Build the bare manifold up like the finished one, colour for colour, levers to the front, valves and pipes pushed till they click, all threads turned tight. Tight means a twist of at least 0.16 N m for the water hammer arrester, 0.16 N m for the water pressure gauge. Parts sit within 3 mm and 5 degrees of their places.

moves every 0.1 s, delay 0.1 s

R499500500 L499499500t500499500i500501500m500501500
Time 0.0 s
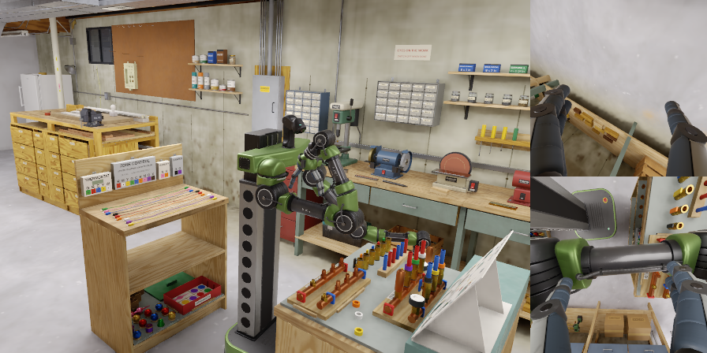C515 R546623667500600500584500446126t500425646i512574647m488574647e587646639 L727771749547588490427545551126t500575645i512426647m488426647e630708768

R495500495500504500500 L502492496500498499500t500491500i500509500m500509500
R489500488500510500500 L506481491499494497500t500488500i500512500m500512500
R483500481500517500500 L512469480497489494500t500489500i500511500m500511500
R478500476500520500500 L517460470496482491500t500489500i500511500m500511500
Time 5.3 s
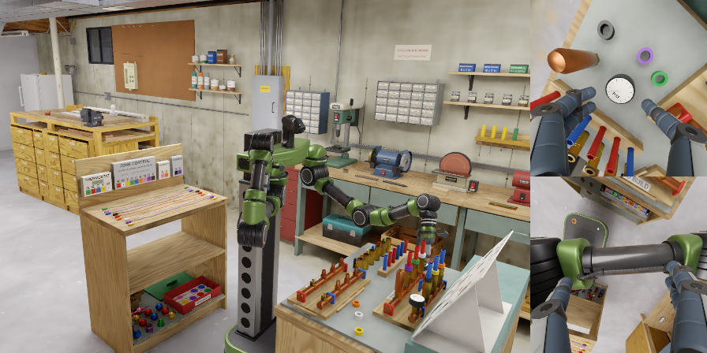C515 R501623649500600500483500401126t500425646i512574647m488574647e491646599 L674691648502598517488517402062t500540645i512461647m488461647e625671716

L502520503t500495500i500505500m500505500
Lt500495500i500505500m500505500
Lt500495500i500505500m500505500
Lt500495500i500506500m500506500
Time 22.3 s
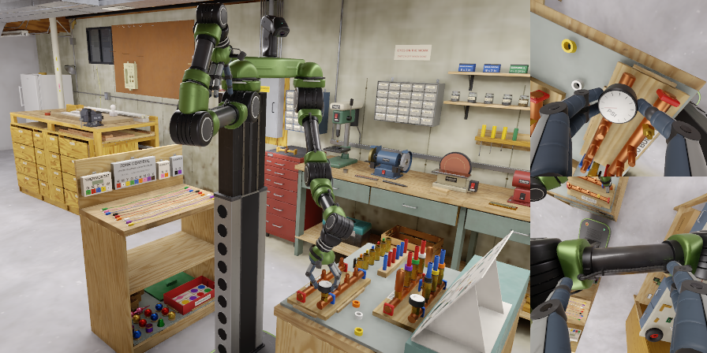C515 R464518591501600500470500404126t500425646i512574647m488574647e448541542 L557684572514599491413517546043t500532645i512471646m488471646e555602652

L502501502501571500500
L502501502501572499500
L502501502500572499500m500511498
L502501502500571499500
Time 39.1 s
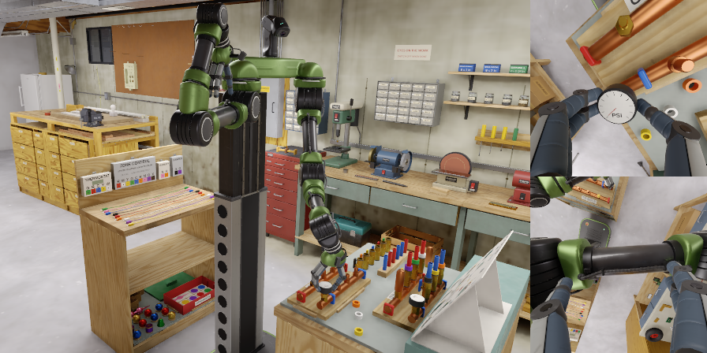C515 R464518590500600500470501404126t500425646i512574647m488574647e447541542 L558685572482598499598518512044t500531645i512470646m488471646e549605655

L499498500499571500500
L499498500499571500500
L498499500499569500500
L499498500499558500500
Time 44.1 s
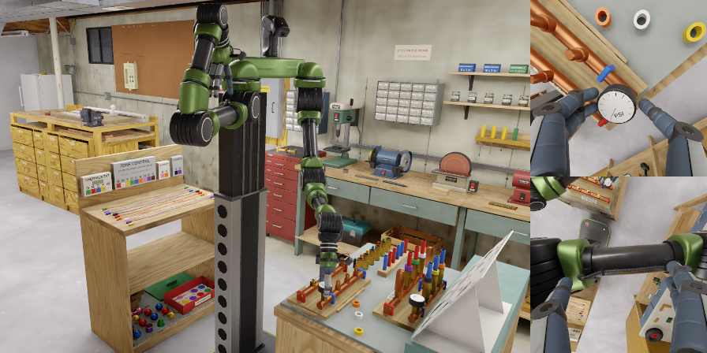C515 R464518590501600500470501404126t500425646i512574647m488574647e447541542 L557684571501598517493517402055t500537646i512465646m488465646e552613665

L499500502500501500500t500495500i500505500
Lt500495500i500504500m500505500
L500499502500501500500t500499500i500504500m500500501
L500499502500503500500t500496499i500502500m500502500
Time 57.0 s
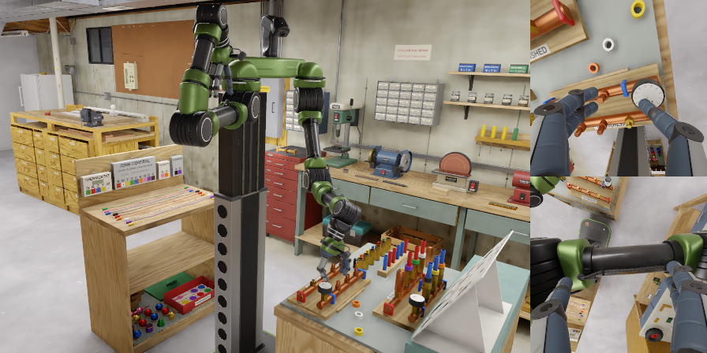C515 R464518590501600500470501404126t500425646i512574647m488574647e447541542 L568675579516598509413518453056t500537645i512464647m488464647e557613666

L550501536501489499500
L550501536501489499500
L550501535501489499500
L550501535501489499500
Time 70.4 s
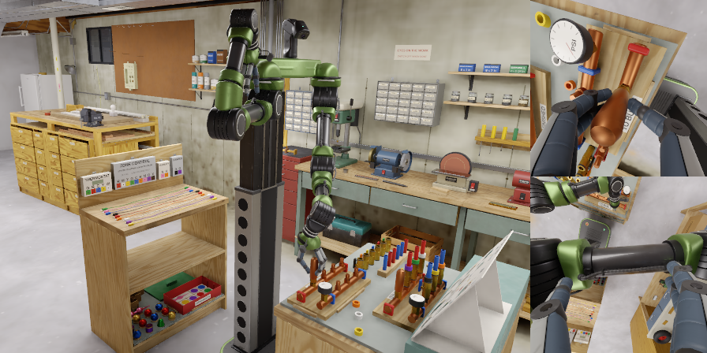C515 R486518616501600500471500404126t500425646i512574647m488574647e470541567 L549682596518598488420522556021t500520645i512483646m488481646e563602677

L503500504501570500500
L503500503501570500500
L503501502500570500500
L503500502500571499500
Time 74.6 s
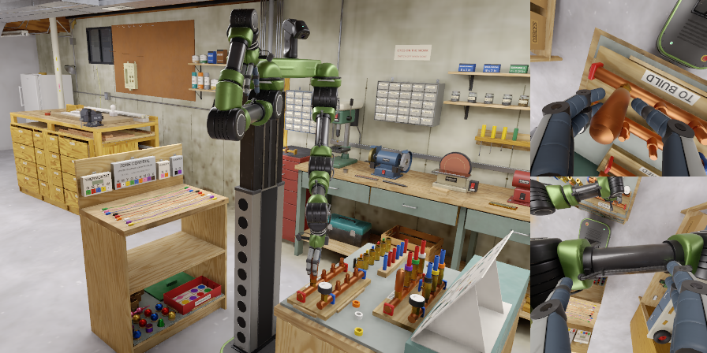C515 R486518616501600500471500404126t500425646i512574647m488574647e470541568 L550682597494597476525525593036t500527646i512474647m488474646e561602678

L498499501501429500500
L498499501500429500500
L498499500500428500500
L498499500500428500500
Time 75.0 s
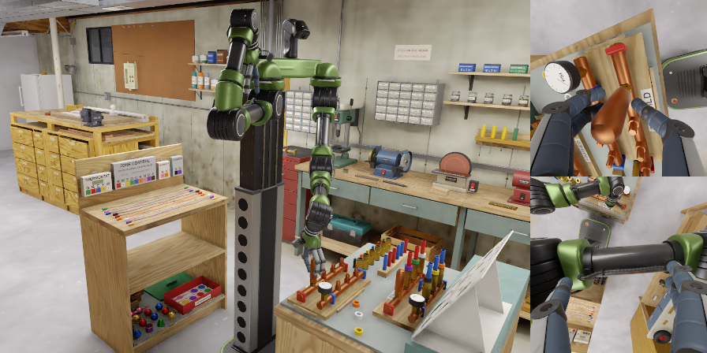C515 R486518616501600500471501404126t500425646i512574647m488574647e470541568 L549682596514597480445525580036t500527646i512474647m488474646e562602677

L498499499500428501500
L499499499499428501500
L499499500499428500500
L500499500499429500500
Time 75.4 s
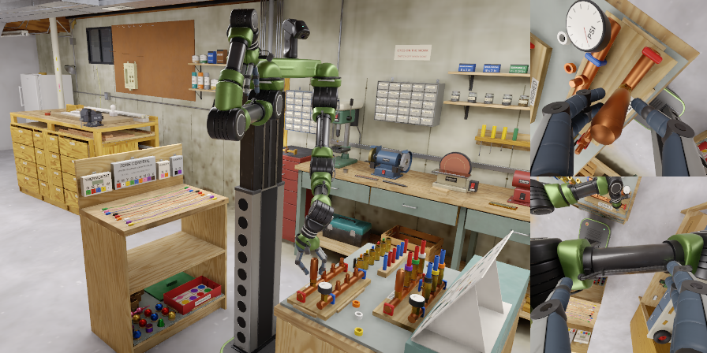C515 R486518616501600500471500404126t500425646i512574647m488574647e470541568 L549682596524597495405525520036t500527646i512474647m488474646e563604679

L500499499500429500500
L501499499499429500500
L501499499499430500500
L501499500499441500500
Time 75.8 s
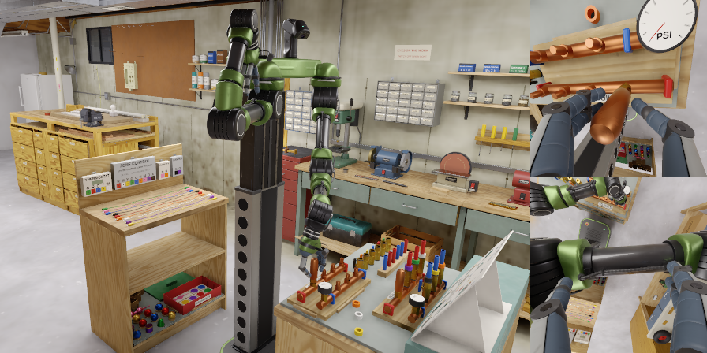C515 R486518616501600500471500404126t500425646i512574647m488574647e470541568 L549681595518597517430525433036t500527646i512474647m488474646e563606682

L501499500499456500500
L501499501499474500500
hold
hold
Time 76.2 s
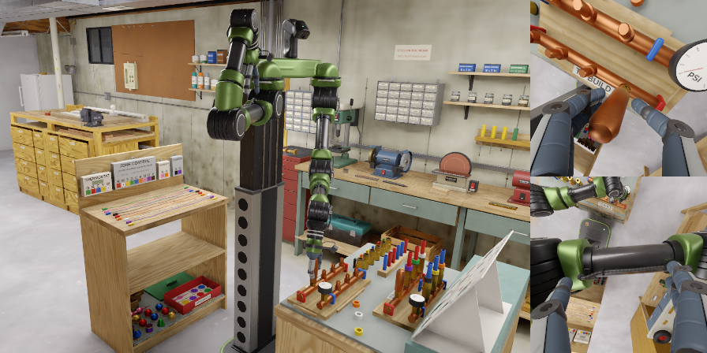C515 R486518616501600500471501404126t500425646i512574647m488574647e470541568 L550681595507597523471524407036t500527646i512474647m488474646e562607683

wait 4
L500499503
hold
hold
hold
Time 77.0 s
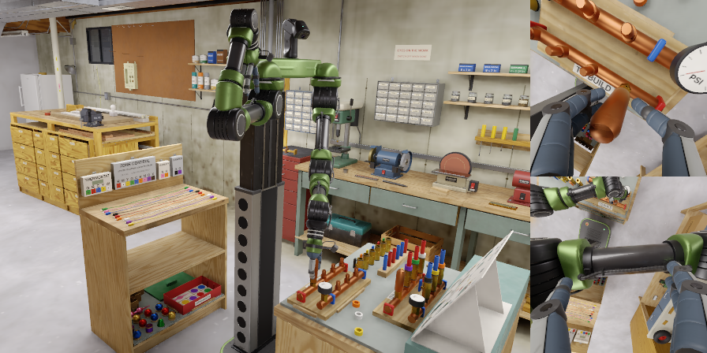C515 R486518616501600500471501404126t500425646i512574647m488574647e470541568 L550681595507597523472524407036t500527646i512474647m488474646e562607684

L500500502t500495500i500504500m500504500
L500500502500501500500t500494500i500505500m500505500
Li500505500
L500499501i500505500m500505500
L500499502500501500500t500500499i500505500m500505500
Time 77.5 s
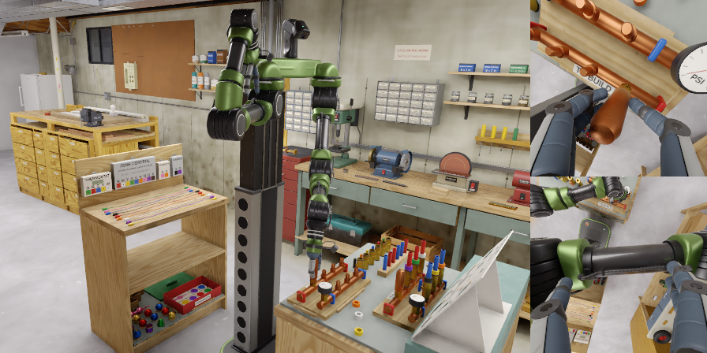C515 R486518616501600500471500404126t500425646i512574647m488574647e470541568 L550682595508597523471524407027t500522646i512478647m488478646e562607684

L500499502500503500500i500505500m500501500
L499499502500513500500t500498500i500501500
L499499502500526500500t500489497i500505498m500506498
L498499503500545500500t500481494i500510496m500512496
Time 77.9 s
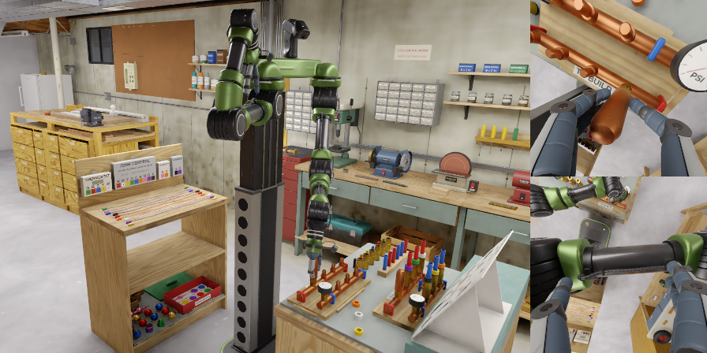C515 R486518616501600500471500404126t500425646i512574647m488574647e470541568 L550682596509597523467524409026t500523645i512481647m488480647e562607684

L498499504500559500500t500477490i500516494m500516494
L498498505500567500500
L498498505500570501500
L499498506501571501500m500515494
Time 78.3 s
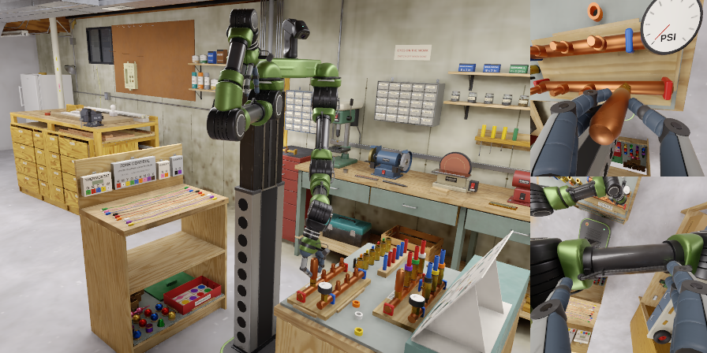C515 R486518615501600501471501404126t500425646i512574647m488574647e470541568 L549682596521597514420525445021t500520645i512482646m488481646e563607683

L500498506501571501500
L500498506501571500500
L501498506500571500500
L502498506500571500500
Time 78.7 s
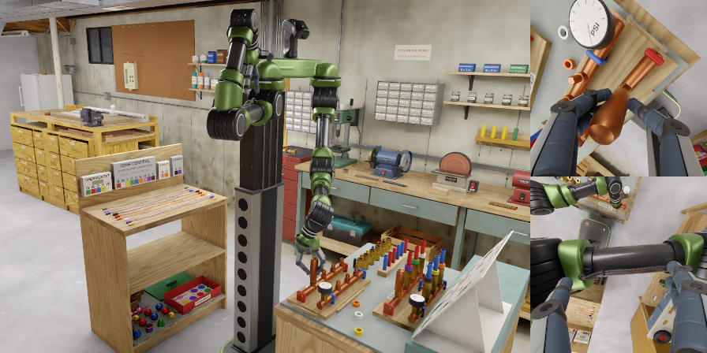C515 R486518616501600500471500404126t500425646i512574647m488574647e470541567 L549682596524597494406525524021t500520645i512482646m488482646e563605680

L503498505501571500500
L504498505501571499500
L504498504501570499500
L504498503500570499500
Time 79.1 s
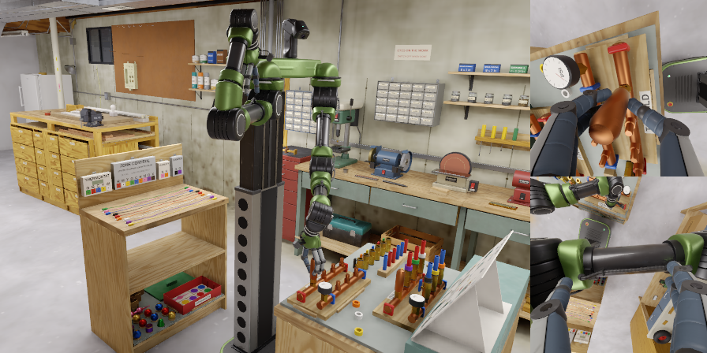C515 R486518616501600500471500404126t500425646i512574647m488574647e470541567 L549682597510597478456525587021t500520645i512482646m488481646e562602678

L505498502500570499500
L505498502500571499500
L504498501500571499500
L504498500500571499500
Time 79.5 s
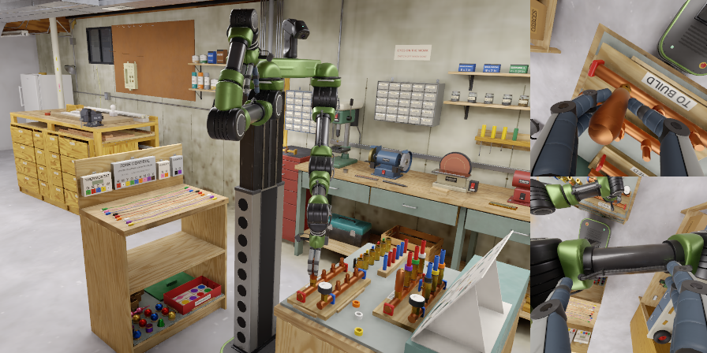C515 R486518616501600500471500404126t500425646i512574647m488574647e470541567 L550682597490597477536525590021t500520645i512482646m488481646e561602677

L503498499500571499500
L503498499499571499500
L502498498499571499500
L501498498499570499500
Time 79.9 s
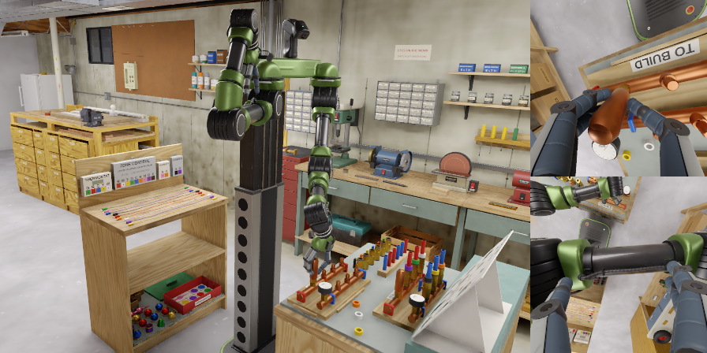C515 R486518616501600500471501404126t500425646i512574647m488574647e470541567 L551682597476597493591525532021t500519645i512482646m488481646e561603679

L500498498499570499500
L499498498499570500500
L498498499499571500500
L498498499499571500500
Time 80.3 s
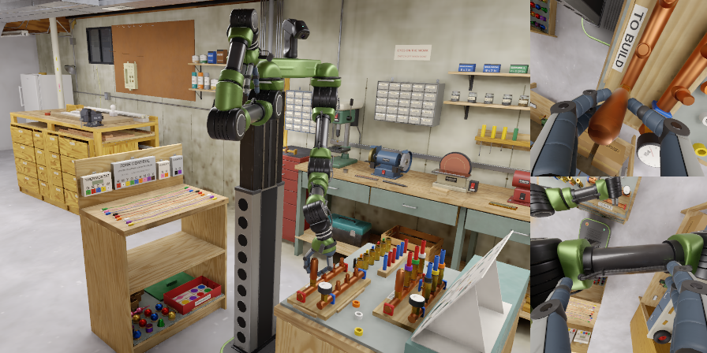C515 R486518616501600500471501404126t500425646i512574647m488574647e470541567 L551682596479597513584525453021t500519645i512482646m488481646e561605681

L497498500499569500500
L498498500499558500500
L498498501499543500500
L499498501499525500500
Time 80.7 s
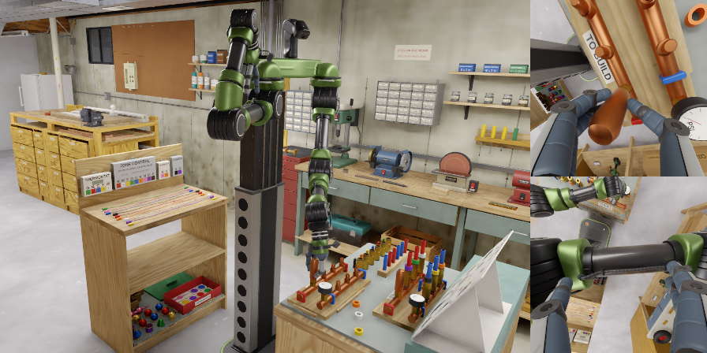C515 R486518616501600500471501404126t500425646i512574647m488574647e470541568 L550682595495597524523525406021t500519645i512482646m488481646e562607683

Lt500480492i500516493m500517494
L500498502500504501500
hold
hold
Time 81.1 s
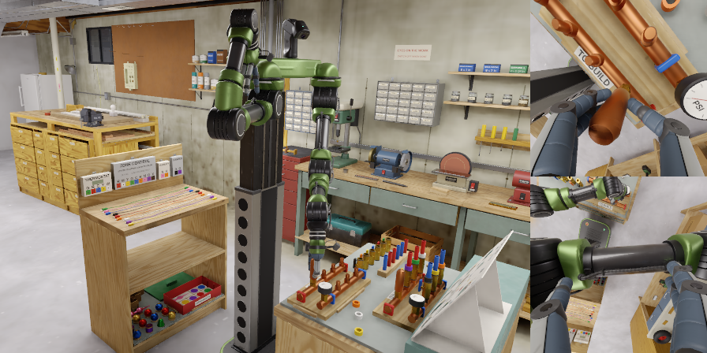C515 R486518616501600500471500404126t500425646i512574647m488574647e470541568 L550682595500597524502524403021t500520645i512482646m488481646e562607684

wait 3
L500497501
hold
hold
L500496502500499500500t500490497i500508498m500508498
L500495502500498500500t500501500i500501500m500501500
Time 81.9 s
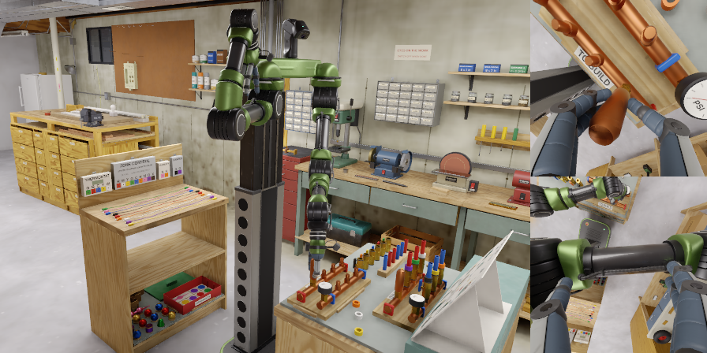C515 R486518616501600500471501404126t500425646i512574647m488574647e470541568 L550682595499597524501524403021t500520645i512482646m488481646e562607684

L500496501500491500500t500501500i500499500m500499500
L501497502500482500500t500502500i500497500m500497500
L502498502500463500500t500503499i500496499m500496499
L502500503500446500500i500496499m500497499
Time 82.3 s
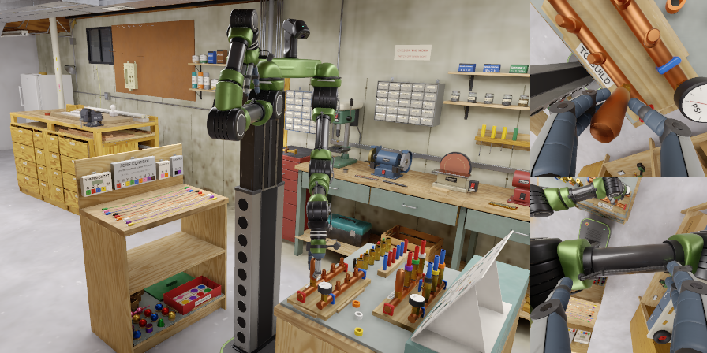C515 R486518616500600500471500404126t500425646i512574647m488574647e470541568 L550681595497597524511524404026t500522645i512480647m488479647e562607684

L502500504500433500500
L502500504500429499500t500502500i500497500m500498500
L502499503500428499500t500502501i500498501
L501499503500428499500i500498501
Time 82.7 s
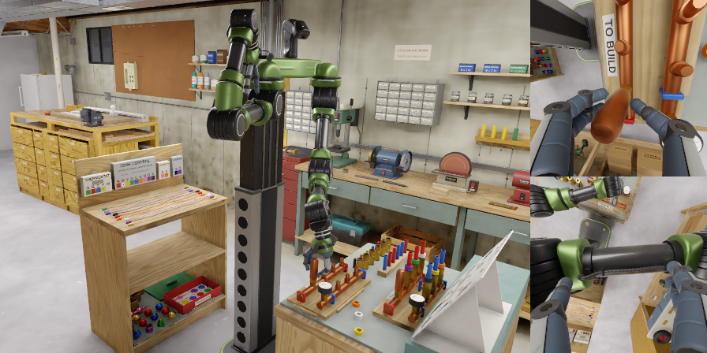C515 R486518616501600500471500404126t500425646i512574647m488574647e470541568 L551682596481597517571525434032t500525644i512476646m488476646e561607683

L501499504500428500500m500499501
L500499505500428500500
L499499505500429500500
L498499504500429500500
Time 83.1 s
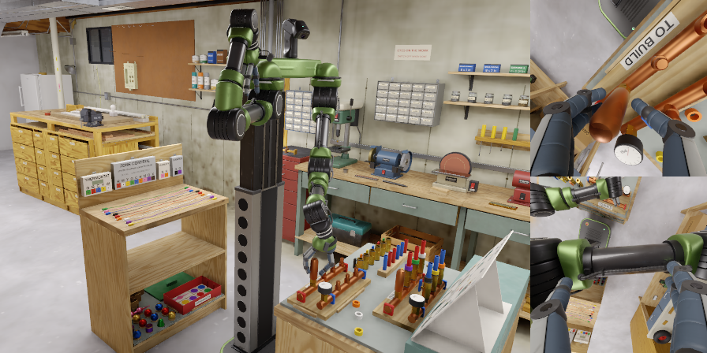C515 R486518616501600500471501404126t500425646i512574647m488574647e470541568 L551682596475597497596525512035t500527645i512474647m488474647e561604680

L498499504501429500500
L498499504501428500500
L498498503501428500500
L498499503500428500500
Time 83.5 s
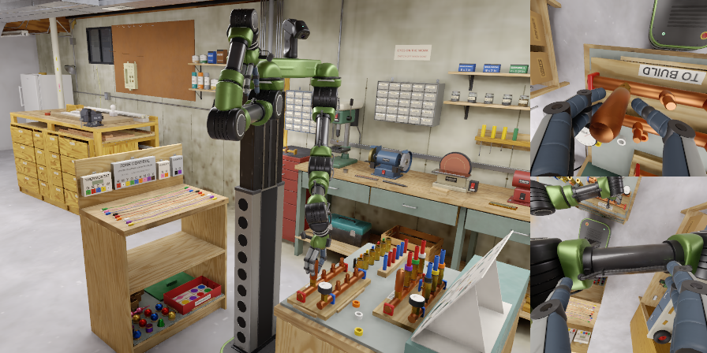C515 R486518616501600500471500404126t500425646i512574647m488574647e470541568 L550682597486597479554525581035t500527645i512474647m488474647e561602678

L498499502500428500500
L498499502500428500500
L498499501500428500500
L497499500500429501500
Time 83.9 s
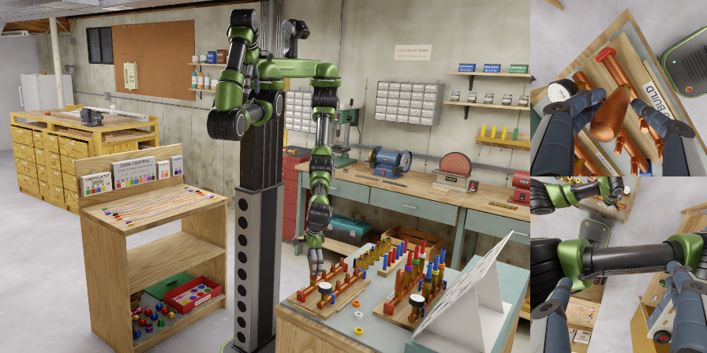C515 R486518616501600500471501404126t500425646i512574647m488574647e470541568 L550682597507597476473525593035t500527645i512474647m488474647e562602678

L498499500500429501500
L498499499500428501500
L499499500500428500500
L499499499500428500500
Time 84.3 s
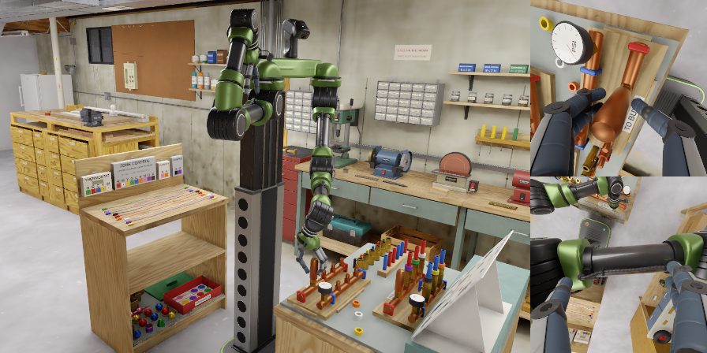C515 R486518616501600500471500404126t500425646i512574647m488574647e470541568 L549682596523597490412525540035t500527645i512474647m488474647e563604679

L500499499500429500500
L501499499499428500500
L501499500499428500500
L501499500499431500500
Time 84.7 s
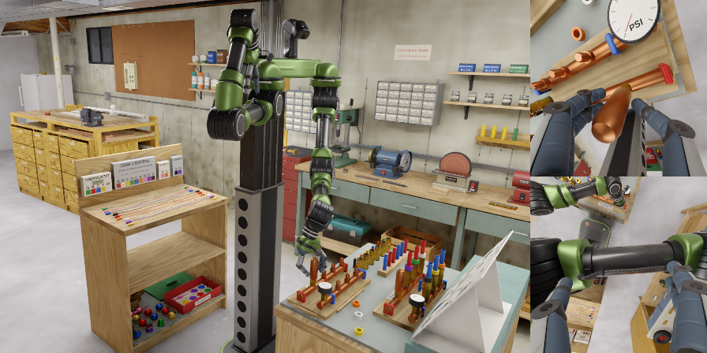C515 R486518616501600500471500404126t500425646i512574647m488574647e470541568 L550682596523597511412525459035t500527645i512474647m488474647e563606681

L501499499499442500500
L501499500499456500500
L500499501499474500500
hold
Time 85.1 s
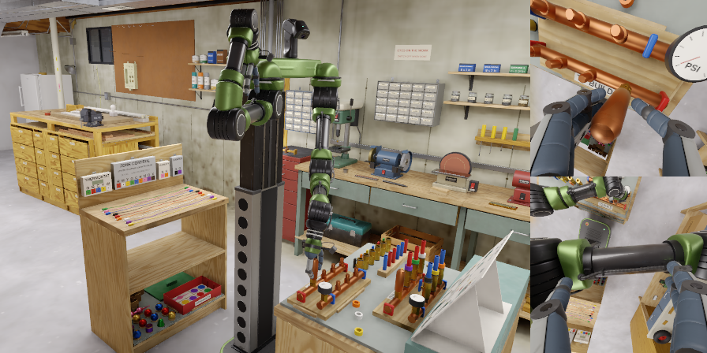C515 R486518616501600500471500404126t500425646i512574647m488574647e470541568 L550682595510597523462525411035t500527645i512474647m488474647e562607683

hold
hold
hold
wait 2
L500500502
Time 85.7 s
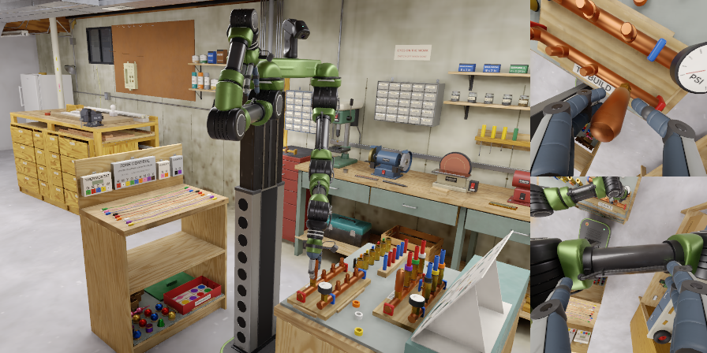C515 R486518616501600500471500404126t500425646i512574647m488574647e470541568 L550682595507597523472524407035t500527645i512474647m488474647e562607683

hold
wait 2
L500500502t500496500i500504500m500505500
Lt500495500i500505500m500506500
L500500502500501500500i500505500
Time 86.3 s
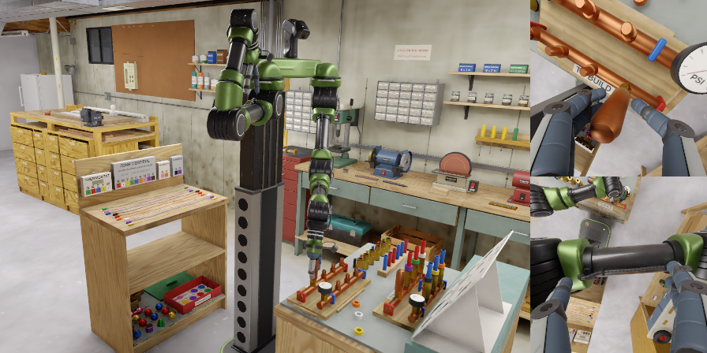C515 R486518616501600500471500404126t500425646i512574647m488574647e470541568 L550682595507597523472524407032t500525645i512476647m488476647e562607683

Lt500495500i500505500m500506500
Lt500501500i500505500m500506500
L500499501500503500500t500501500i500505500m500501500
L500499502500513500500t500496499i500503499m500504498
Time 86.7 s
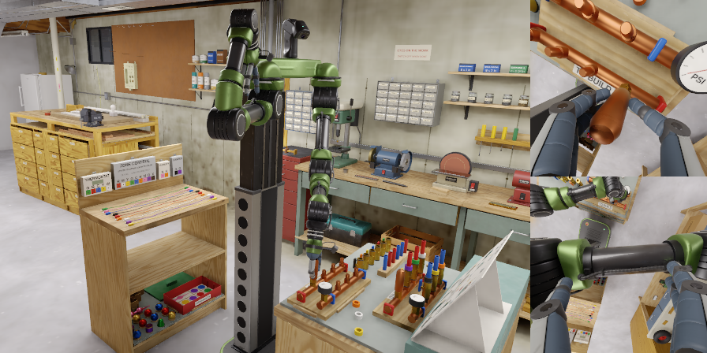C515 R486518616501600500471500404126t500425646i512574647m488574647e470541568 L550682595508597523471525408025t500523646i512480647m488481648e562607683

L499499502500527500500t500486495i500508497m500510496
L498499503500544500500t500479492i500513495m500516494
L498498503500558500500t500477491i500515494m500517494
L498498504500567500500m500516494
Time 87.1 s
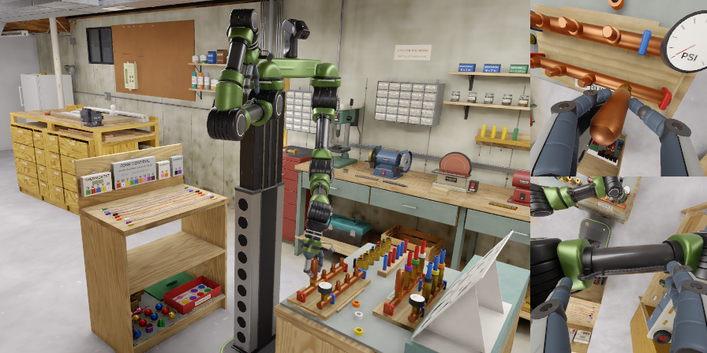C515 R486518616501600500471501404126t500425646i512574647m488574647e470541568 L550682596516597520440525424021t500521645i512482646m488482646e562607683

L498498505500570501500t500479491
L499498505500571501500
L499498506500571501500
L500498506501571500500
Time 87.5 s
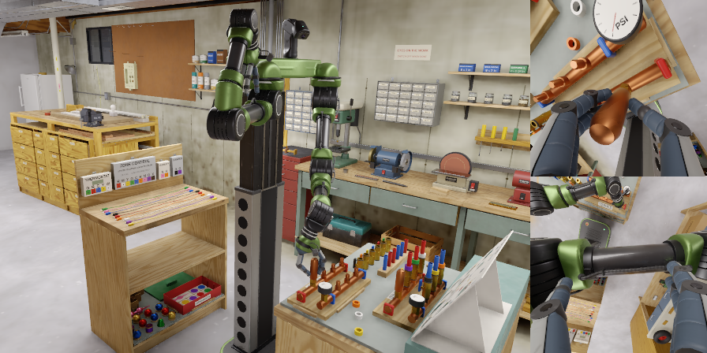C515 R486518616501600500471501404126t500425646i512574647m488574647e470541568 L549682596525597501403525493021t500521645i512483646m488482646e563606682

L501498506501571500500
L502498505501571500500
L503498505501571500500
L503498505500571500500
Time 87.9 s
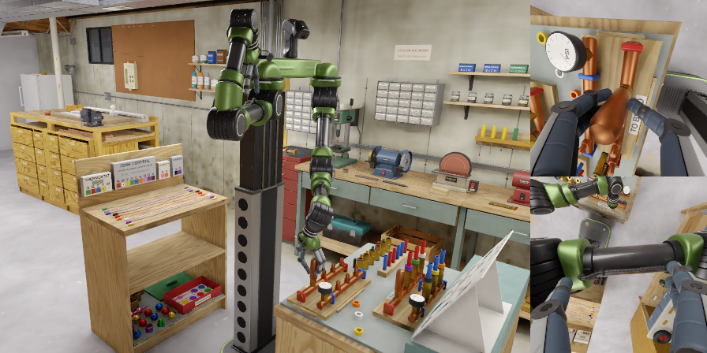C515 R486518616501600500471501404126t500425646i512574647m488574647e470541567 L549682596517597482431525568021t500520645i512483646m488482646e563603679

L504498504500571499500
L504498503500570499500
L504498503501570499500
L504498502500570499500
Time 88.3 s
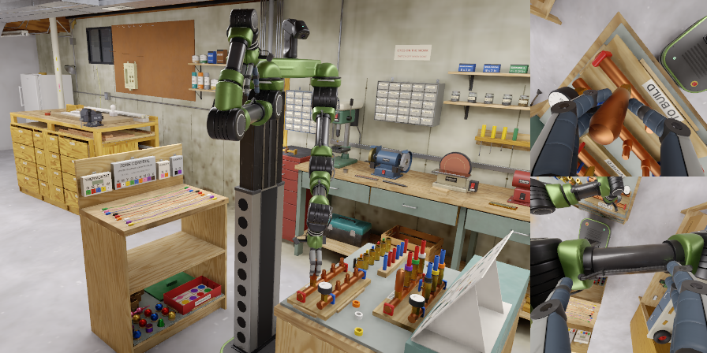C515 R486518616501600500471501404126t500425646i512574647m488574647e470541567 L550682597498597475506525597021t500520644i512482646m488482646e562602677

L504498501500571499500
L504498500500571499500
L503498500500571499500
L503498499499571499500
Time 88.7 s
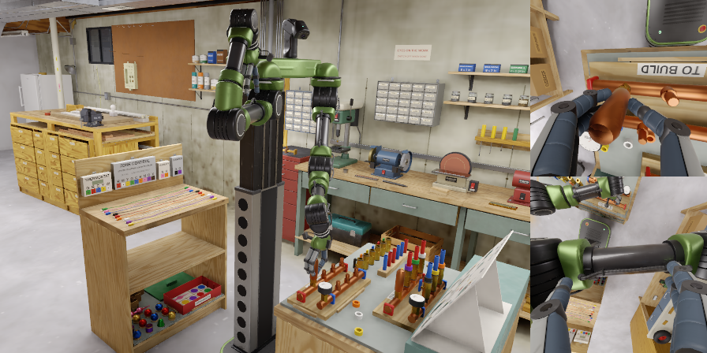C515 R486518616501600500471501404126t500425646i512574647m488574647e470541567 L550682597480597485577525559021t500520644i512482646m488482647e561602678

L502498499499571499500
L501498498499571499500
L500498498499571500500
L500498499499571500500
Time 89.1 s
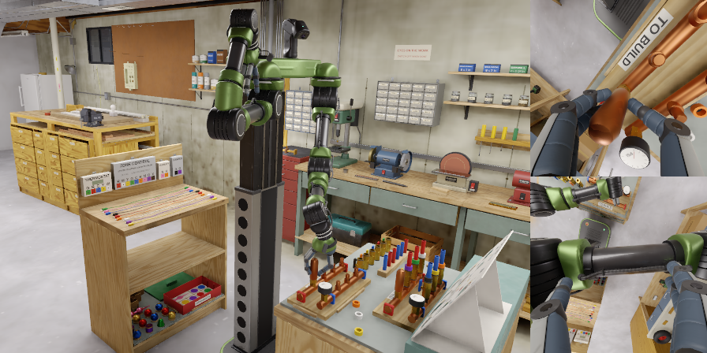C515 R486518616501600500471501404126t500425646i512574647m488574647e470541567 L551683596476597506595525481021t500520644i512482646m488482647e561604680

L499498499499571500500
L498498499499571500500t500481493m500517494
L498498500499568500500
L498498500498557501500
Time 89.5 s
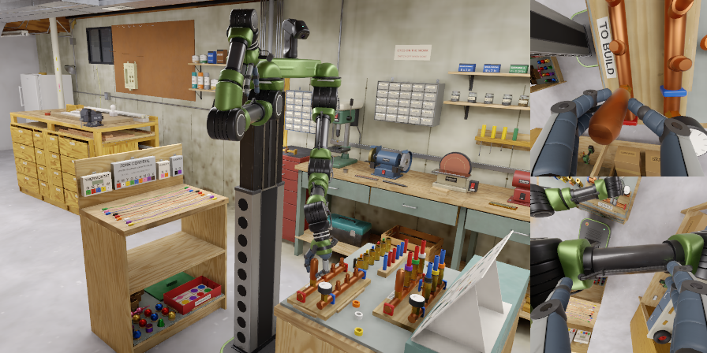C515 R486518616501600500471501404126t500425646i512574647m488574647e470541567 L550683596488597523548525416021t500520644i512482646m488482647e561606682

L498498501498544501500
L499498501499526501500
hold
hold
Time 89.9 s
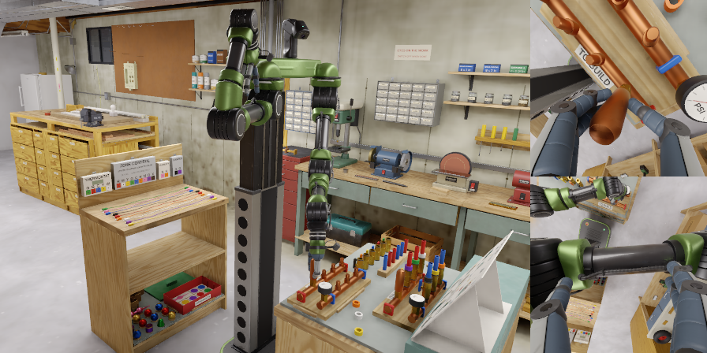C515 R486518616501600500471500404126t500425646i512574647m488574647e470541567 L550683596500597525503525403021t500520645i512482646m488482647e562607683

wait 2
L500497501t500485495i500511496m500513496
L500497501500498501500t500495499i500504499m500504499
L501497501500491501500t500501500i500499500m500499500
L501498501500481500500t500502500i500498500m500498500
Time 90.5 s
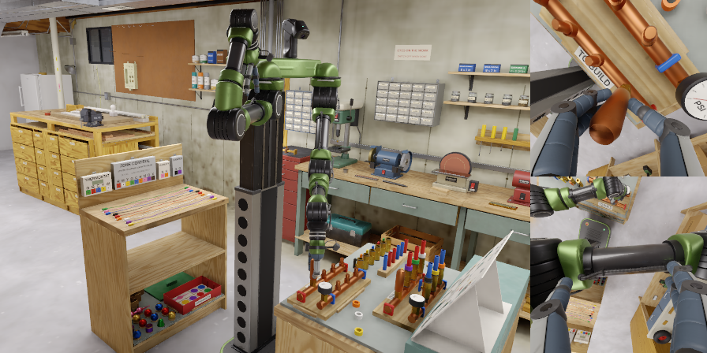C515 R486518616501600500471501404126t500425646i512574647m488574647e470541567 L550682595500597525502525403022t500521645i512482646m488481647e562607683

L502499502500462500500t500503500i500497500m500497500
L502499503500445500500t500504500i500496500m500497500
L502499503499433500500t500505500i500494500m500495499
L501499503499429500500t500503500
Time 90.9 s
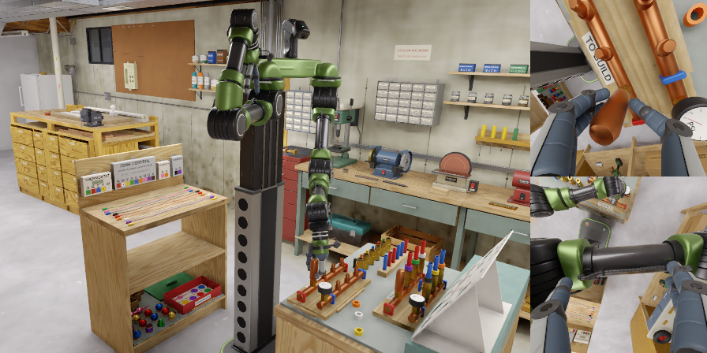C515 R486518616500600500471500404126t500425646i512574647m488574647e470541567 L551682596490597523538525411028t500524645i512479647m488478647e562607683

L501499503499428499500
L500499504500428500500m500499500
L500499504500428499500
L500499505500429500500
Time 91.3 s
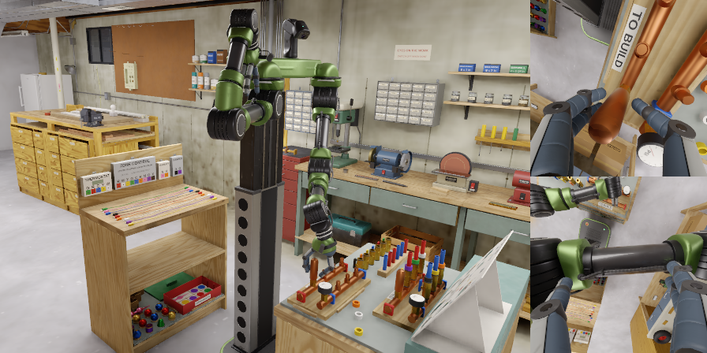C515 R486518616501600500471500404126t500425646i512574647m488574647e470541568 L551682596476597507592525470036t500527645i512474647m488474646e561605681

L500498504500429500500
L499499505500429500500
L498499504501428500500
L498499504501428500500
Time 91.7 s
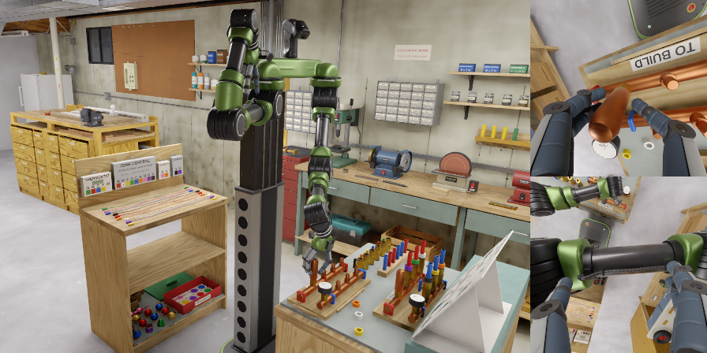C515 R486518616501600500471501404126t500425646i512574647m488574647e470541568 L551682597479597486583525550036t500527645i512474647m488474647e561603679

L497498503501428500500
L497499503500428500500
L497499502500428500500
L498499502500428500500
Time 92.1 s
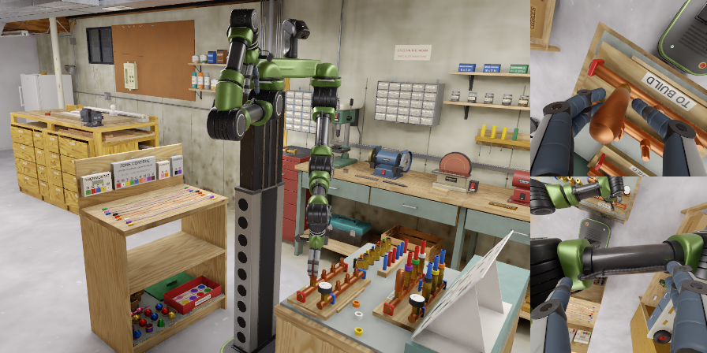C515 R486518616501600500471500404126t500425646i512574647m488574647e470541568 L550682597496597475515525596036t500527645i512474647m488474647e561602677

L498499501500429500500
L498499500500429501500
L498499500500428501500
L499499499500428501500
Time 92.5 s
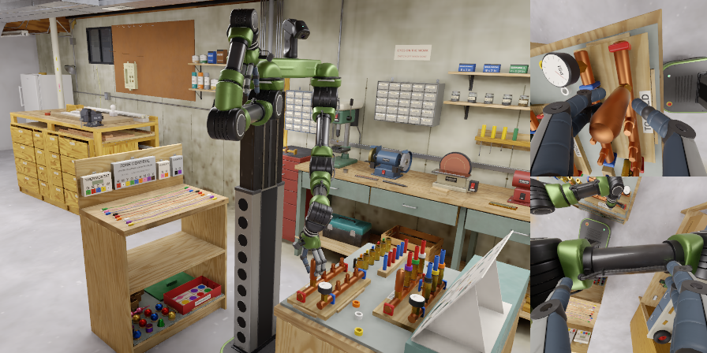C515 R486518616501600500471500404126t500425646i512574647m488574647e470541568 L549682597517597481437525574036t500527645i512474647m488474647e562603678

L499499499500428500500
L500499499500428500500
L500499499499428500500
L500499499499429500500
